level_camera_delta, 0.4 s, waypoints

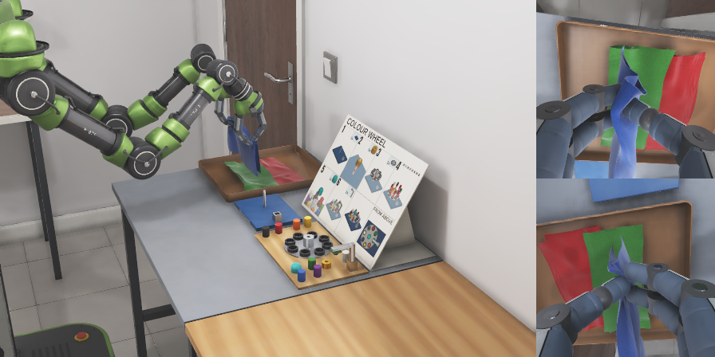R -69 802 2114, 4 100 2, -95 5 -32, 0, tips 0 -5 142, 12 7 144, -12 7 144. L -137 803 2290, 5 100 2, 92 -5 40, 0, tips 0 5 142, 12 -7 145, -12 -6 144. Base. Camera 972, -1 40 92, 100 2 0

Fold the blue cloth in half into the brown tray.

R550513520499500505500t500511494i500491496m500491496 L549512520498500505500t500484491i500514494m500514493 B500500500
